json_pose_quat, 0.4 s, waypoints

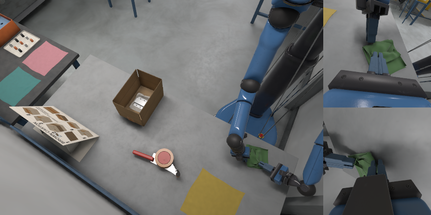R 546 -27 22, -2 51 -86, 21 -84 -50, 8. L 535 63 42, -21 -83 -52, -98 19 8, 3. Base. Camera 962 -274 1239, -35 -25 -90, -50 86 -5
{"right": {"position": [0.546, -0.027, 0.022], "rotation": [0.262, -0.959, -0.106, -0.017], "gripper": 0.008}, "left": {"position": [0.535, 0.063, 0.042], "rotation": [0.400, 0.570, -0.660, 0.283], "gripper": 0.003}, "base": [0.000, 0.000, 0.000]}

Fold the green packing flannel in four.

{"right": {"position": [0.546, -0.026, 0.021], "gripper": 0.009}, "left": {"position": [0.534, 0.070, 0.039], "gripper": 0.006}}
